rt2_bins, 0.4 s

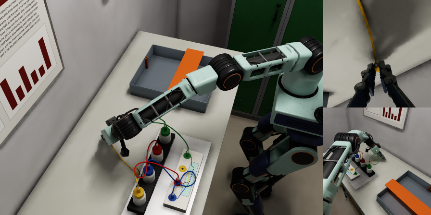R 687 375 42, 53 -32 -79, 52 85 0, 11. Base. Camera 218 1066 1105, 22 -63 -74, -94 -33 0

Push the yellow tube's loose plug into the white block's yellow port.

0 110 132 199 147 115 99 254 128 128 128
